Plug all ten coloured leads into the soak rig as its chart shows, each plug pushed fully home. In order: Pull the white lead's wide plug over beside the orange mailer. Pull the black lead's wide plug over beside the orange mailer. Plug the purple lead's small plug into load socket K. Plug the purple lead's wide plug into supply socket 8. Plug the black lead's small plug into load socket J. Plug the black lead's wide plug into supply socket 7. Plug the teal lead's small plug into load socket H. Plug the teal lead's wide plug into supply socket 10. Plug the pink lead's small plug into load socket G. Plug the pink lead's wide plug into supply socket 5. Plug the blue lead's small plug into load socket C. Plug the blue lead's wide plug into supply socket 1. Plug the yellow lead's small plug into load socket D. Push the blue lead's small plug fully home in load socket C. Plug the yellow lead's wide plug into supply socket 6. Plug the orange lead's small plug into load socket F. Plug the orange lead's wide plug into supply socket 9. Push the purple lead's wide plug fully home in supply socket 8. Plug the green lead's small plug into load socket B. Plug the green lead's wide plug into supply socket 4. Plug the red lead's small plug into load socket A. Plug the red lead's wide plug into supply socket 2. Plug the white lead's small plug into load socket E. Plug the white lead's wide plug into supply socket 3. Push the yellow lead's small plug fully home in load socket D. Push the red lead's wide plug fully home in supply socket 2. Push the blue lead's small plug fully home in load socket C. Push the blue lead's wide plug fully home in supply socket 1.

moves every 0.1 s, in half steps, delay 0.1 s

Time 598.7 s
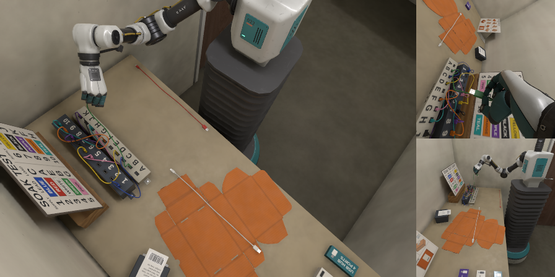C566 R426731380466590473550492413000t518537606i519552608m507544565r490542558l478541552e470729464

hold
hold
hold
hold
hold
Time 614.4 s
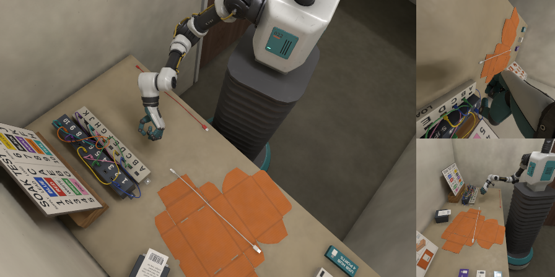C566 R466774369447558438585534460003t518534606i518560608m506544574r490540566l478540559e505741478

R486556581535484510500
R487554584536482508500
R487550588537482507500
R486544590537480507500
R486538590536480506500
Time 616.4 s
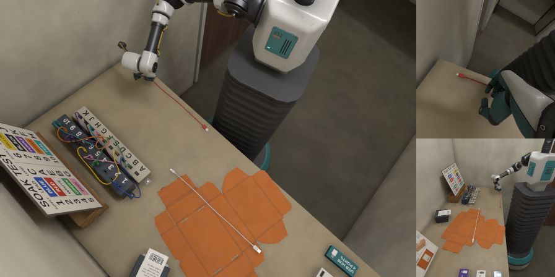C566 R452797458469595502575523562003t518534606i518560608m506544574r490540566l478540559e488710498

R480480580533484490500
R480500567527488492500
R490526540519492494500
R504544514509498496500
R511536497504500497500
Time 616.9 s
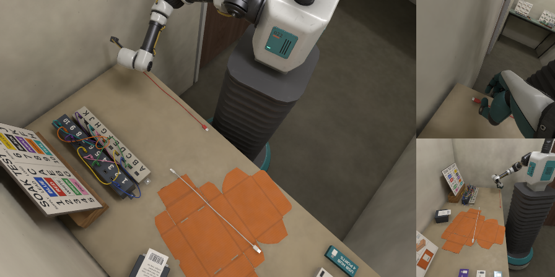C566 R448795476475595521568502573003t518534606i518560608m506544574r490540566l478540559e490713498

hold
hold
hold
hold
hold
R498506495
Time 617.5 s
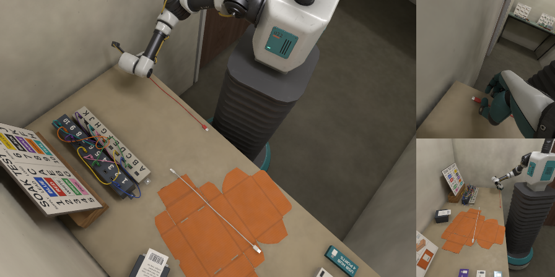C566 R449800476476595522568500573003t518534606i518560608m506544574r490540566l478540559e495722496

R498514492
R499520490
R499520488
R500520491
R501518494
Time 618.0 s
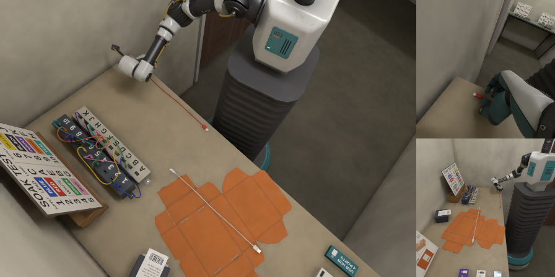C566 R448804474476595522568500573003t518534606i518560608m506544574r490540566l478540559e498728492

R501514498
R503510499
R501508498
R501506498
R503506499
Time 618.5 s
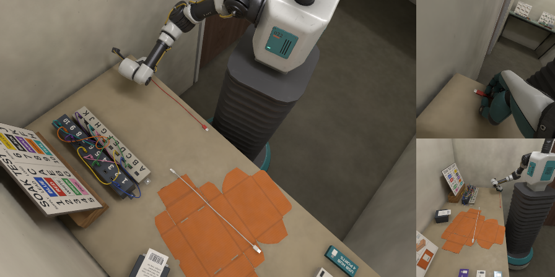C566 R448807474476594522568500573003t518534606i518560607m506544574r490540566l478540559e500732489

R503506499
Rt500504501i500496501
hold
Ri500496501
Ri500496501
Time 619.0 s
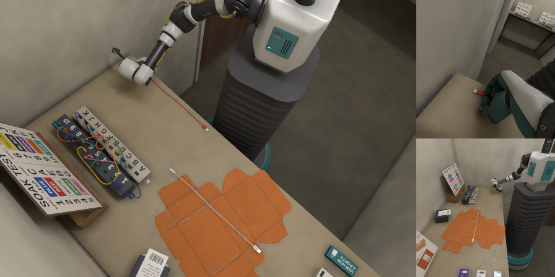C566 R448808474476594522568500573000t518537606i519557607m506544574r490540566l478540559e500732488

Rt499501501i500496501
Rt499496501i500496501
Rt499497500i500500501
Rt499501499i500498499m500500499r500500499
Rt499503499i500498499m500500497r500500497l501500498
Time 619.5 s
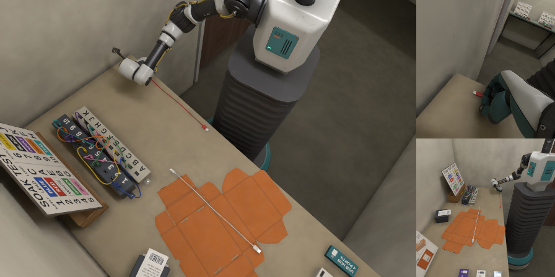C566 R448808474476594522568500573000t518537605i519553607m506544574r490540566l478540559e500732488

hold
R504500497m500500497r500500497l501500497
R504494497t500504499i501497499m500500497r500500497
R504486497
R504478497t500505498i501495498m500500497r499500497l500500498
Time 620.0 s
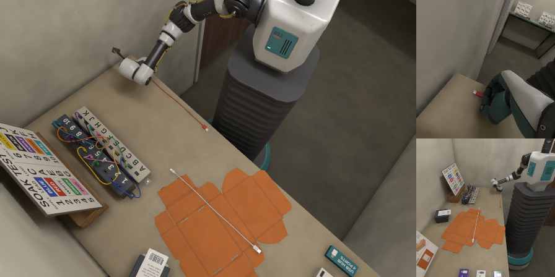C566 R448807474476595522568500573000t518538605i519553607m506544570r491540562l479540556e500732489

R501468498t500503499i500496499m500500497l500500498
R501460498t500502499i500498499m500500497r500500497l500500498
R500452500i500498499r500501498l500501498
R500444500t500503499r500502499l500501499
R500446500
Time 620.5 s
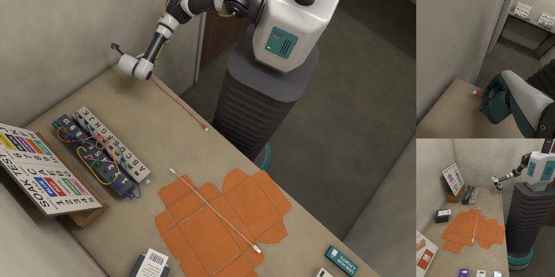C566 R448800474476595522568500573000t518538606i519552608m506544566r490541558l478540553e496725493

R501454498i501497499
R504470497t500504498
R502482496t500503499
Rm500500501
Ri500497498r500500501l500500501
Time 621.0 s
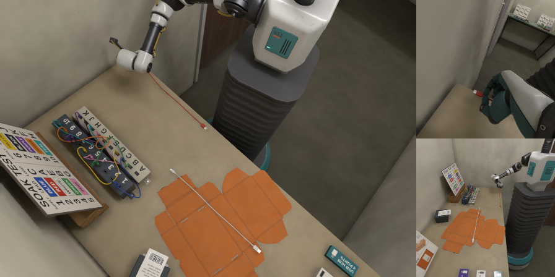C566 R448792474476595522568500573000t518538606i520552608m506544566r490542558l478541553e489713498

hold
hold
hold
R503498470491506504500
R504500438482514508500
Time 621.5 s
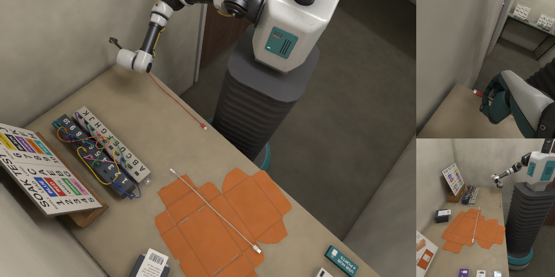C566 R448792474476595522568500573000t518538606i519552608m506544567r490542559l478541554e489713497

R503498406473520513500
R503494393471522512500r500500499l501500499
R504488386467522510500
R506484383466524509500
R504478384466524509500t500504498m500500499
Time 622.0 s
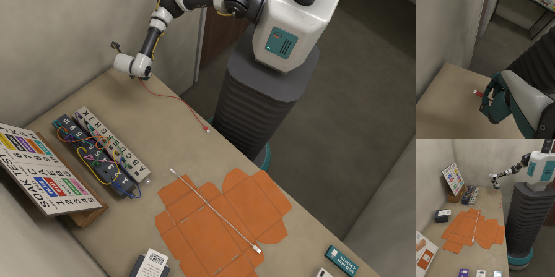C566 R448792451470595505578521559000t518538606i519552608m506544567r490542559l479541553e488717493

R506472383465524506500i501496498m500501499
R508468384466524504500m500501498r500501499l500501499
R510462385467524503500
R509456387469524499500
R510452389467522498500
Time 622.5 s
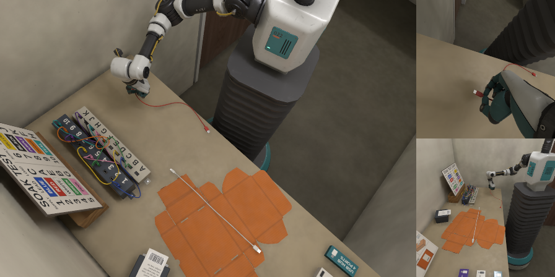C566 R450785424465593486586537534000t518538606i520552608m506545565r490543558l478542552e487721485

R511446390468522496500m500500501r500499500l500499501
R514442394468522496500
R516438395469520495500
R518438396468520496500
R520442395468520496500
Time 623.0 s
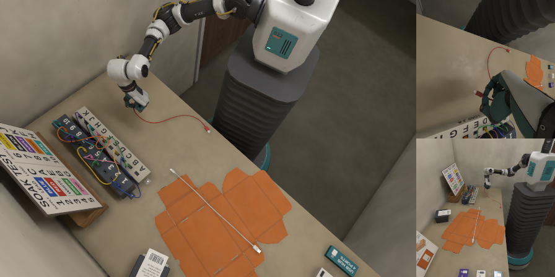C566 R452772398464588470591540509000t518538606i520552608m506545566r490542558l478541553e485724476

R522446396468520496500
R524450392469520499500
R526452389468522501500
R529454391470522502500
R532454390468522501500
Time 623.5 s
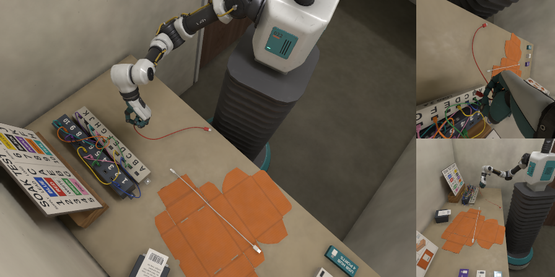C566 R457761373459579455591537483000t518538606i520552608m506545566r490542558l478541553e489732463

R533452393470522502500
R536448395468524501500
R536450399469524499500
R533466404467524498500
R522514421470522497500l501500499
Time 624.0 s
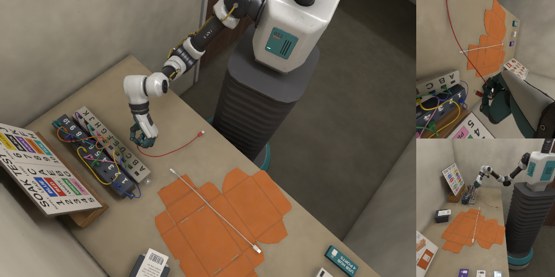C566 R464749348450567445586530458000t518538606i520552608m506545566r490542558l478541553e501742443

R512564440471520498500l501500500
R500602466478516499500m500500499
R494616486483514502500t500505498i500495497r499501499l500501499
R488616498489512503500t501506497i501494496m500500498
R481612501491510504500t501507497r500501498
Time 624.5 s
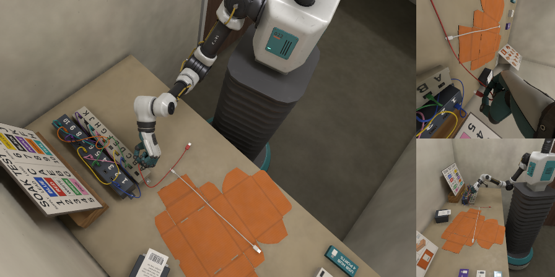C566 R464766336443557441579519442000t517538606i519552608m506545565r490542557l479541552e516749438

R470594500t501508496i502493495l500500499
R464578499m500500499
R469560499
R481548501
R493528501
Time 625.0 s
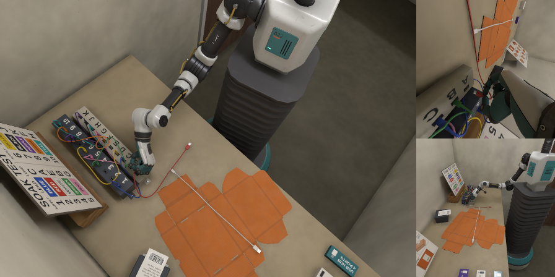C566 R457786336440555441577518439000t518539607i522552608m506545563r490543556l478541551e517750439

Rt501505497i498495497
Rt500503498i497497498
Rm500500501r500500501l501500501
Rm500500502r500500502
Rl501499502
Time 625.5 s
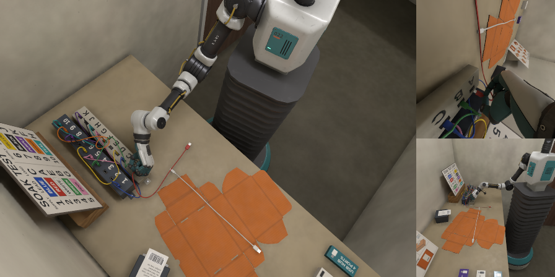C566 R457789336440555441577518439000t517538606i519552608m507545563r490543557l478541551e516749438

hold
hold
hold
R504494502
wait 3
R503500499499506506500
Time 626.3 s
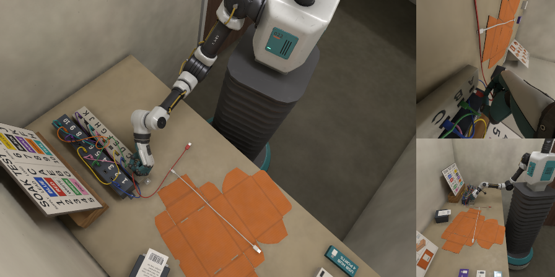C566 R457789336440555441577518439000t517538606i519552608m507545565r490543558l479540553e516749439

R505504496496512512500m500500501r500499501
R506506494494516515500
R504504493493516517500
R504504493
R501504494
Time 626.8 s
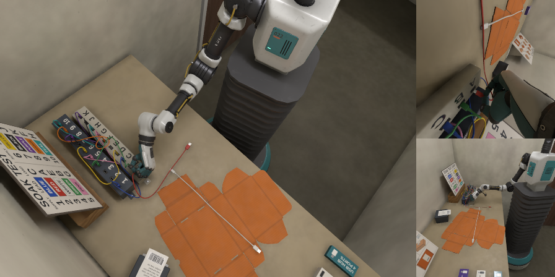C566 R456790335430547446569523431000t517538606i519552608m507545565r490542559l479540553e522751438

R498502495
R499500493m500499501l500500501
R501500494
R504498493498502499500
hold
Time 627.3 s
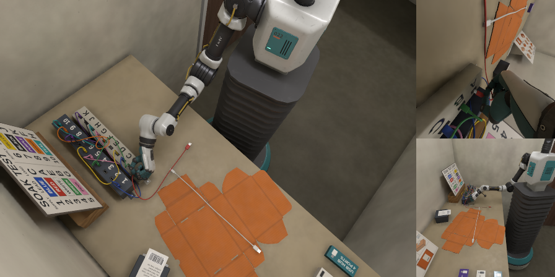C566 R456791333429546446568523430000t517538606i519553608m507544566r490542559l479540554e523751436

R504498500498500499500
hold
hold
hold
hold
R507498504493498505500
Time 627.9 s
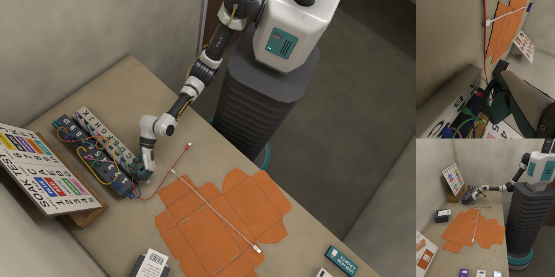C566 R456791333429546446568522430000t517538606i519553608m507544566r490542559l479540554e523751436

R511498506487496511500
R510496507484496512500t501504498i501496498m500501500l500500499
R507496508487496507500t501505497i501495497m500501499r499501499l500501499
R502498508488492496500t502506497m500501498r499501498l500501498
R501500507489490487500i501494497m500501498
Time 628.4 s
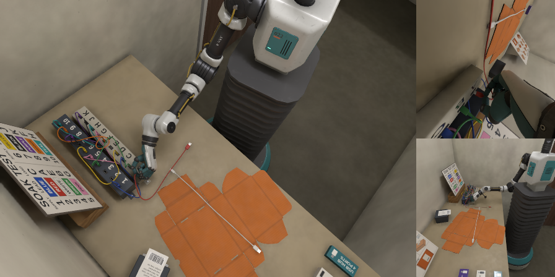C566 R457790334429537440569520430000t517538606i519552608m507544566r490542559l478541553e524752439

R500500509487496482500t502507496m500500498r500501498l500501498
R501500510488502480500m500500498
R502502513489504483500i502494496
R501502510491502488500r500500499
hold
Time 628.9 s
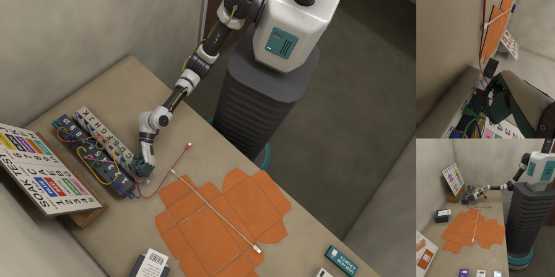C566 R457790336434539436571504430000t516538606i520552608m507545563r490543556l478542551e519751444

hold
R503504504500500500500
hold
hold
hold
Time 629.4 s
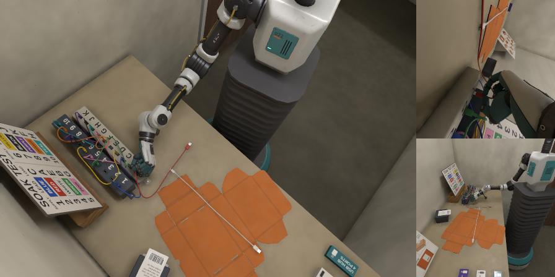C566 R457790336435539435571501430000t517539606i522553609m507545563r490543556l478542551e518751445

R502504505500502500500
R501504507498504499500
R501504510497506501500
R501506510496506503500
hold
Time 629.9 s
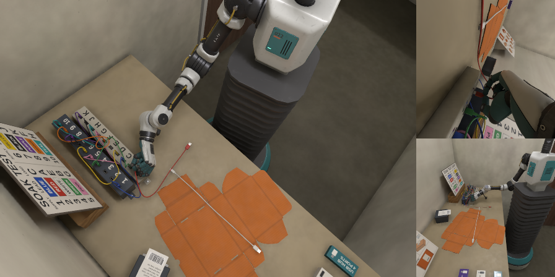C566 R457790337433538436569499428000t517539606i522553609m507545563r490543556l478542551e519751446

hold
hold
R500506504
hold
hold
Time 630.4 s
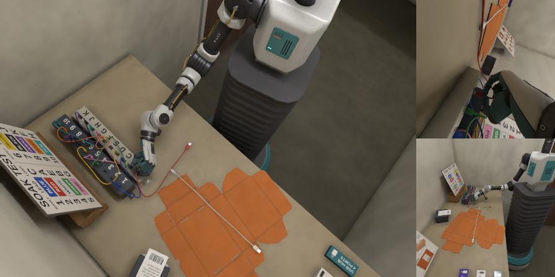C566 R457790337432536436568499427000t517539606i522554609m507545563r490543556l478542551e519752447

R501510503505508503500t501508496i499490494
R503512504506514506500
R504516505506512506500t501509496
R502522508
R501526510
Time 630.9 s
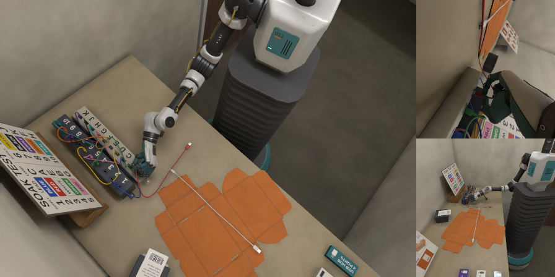C566 R457790337427535441564502423000t518539606i523554609m507545563r490543556l478542551e523753445

R501530512
R501528512
R501532512
R502534513
R502536513
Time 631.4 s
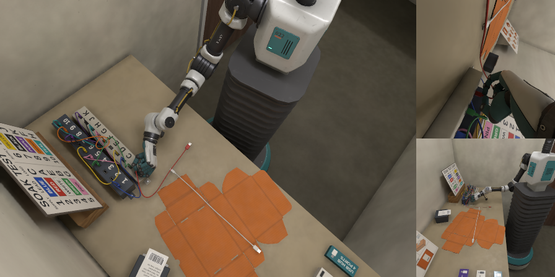C566 R457791337427534441563501423000t518539606i523554609m507545563r490543556l478542551e523753445

hold
hold
hold
R503528511504500500500
R502518508502500501500
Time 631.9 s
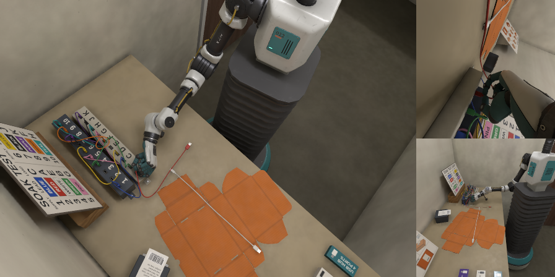C566 R457791337427534441563501422000t518539606i523554609m507545563r490543556l478542551e523753445

R503508506500500500500
R502500505
R503498504t500506496i497493494m500500502r500499502l500499501
R504498502t499500499i496499497m500499506r500499504l501498505
R506494501t500497500i497504498m500499510r500497507
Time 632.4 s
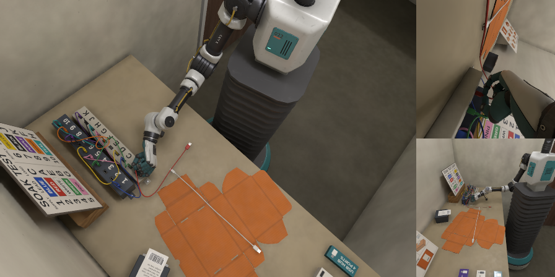C566 R457791338427534441563500422000t517539606i520554609m507545564r490542557l478542551e523753446

R509488500t501496500i499505499r500498508
R513484505i499505500m499500505
R515480506t500498500m499500503l500500502
R518472509
R522464514t500498500i500502500m500500501
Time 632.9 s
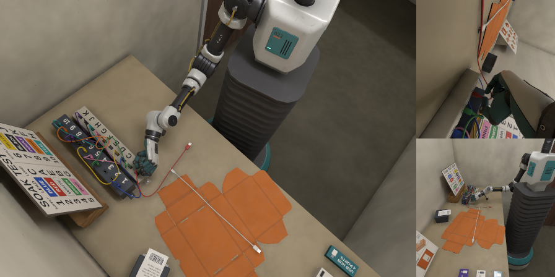C566 R459789339427534441563501422001t518536606i518559607m506543574r490540565l478540557e525754447

R528450520l500500502
R534440525
R541442529504498497500
R548460533507498490500l501499501
R548490521513494480500
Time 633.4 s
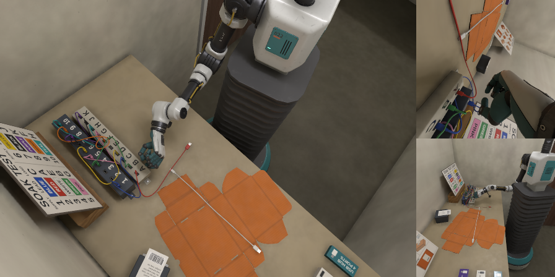C566 R466778344428536441564501423003t518534606i518561607m506543574r490540566l478540559e531755454

R543518509519492474500
R537534499523490469500
R538536498524492468500
R538534500524492468500
R541532504524492468500
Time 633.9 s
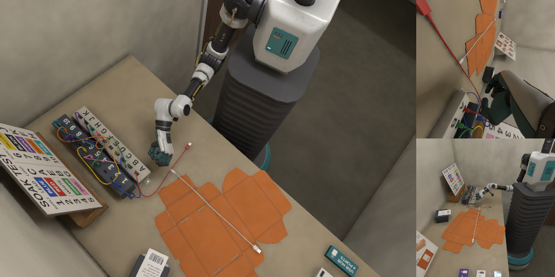C566 R476784346442559445568499427004t518534606i518561607m506543574r490540566l479539560e532755455

R540528506526490469500
R541526508528490470500
R540520510528490470500
R540518515528492470500
R541514517530492470500
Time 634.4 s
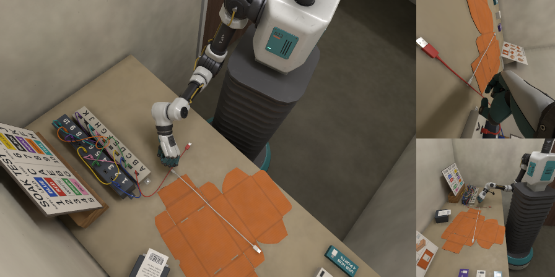C566 R486791349463582456573496432004t518534606i518561607m506543574r490540566l479539560e530755449

R541512520529492472500
R540506522530490473500
R539504525530490473500
R537500529532490474500
R536498531532490474500
